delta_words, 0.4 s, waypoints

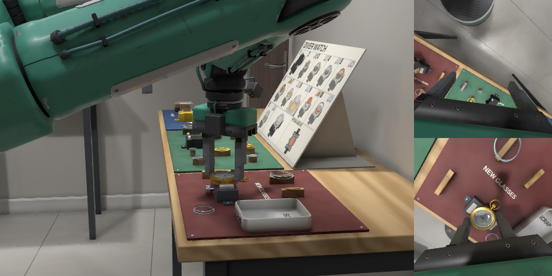R 33 281 923, 0 100 0, 85 0 -52, 52. L -154 145 1118, 0 100 0, -49 0 87, 110. Camera 329, 0 23 97, 100 0 0

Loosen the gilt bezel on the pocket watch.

R left 1 away 1 ccw 53 close 10 L right 0 tipaway 0
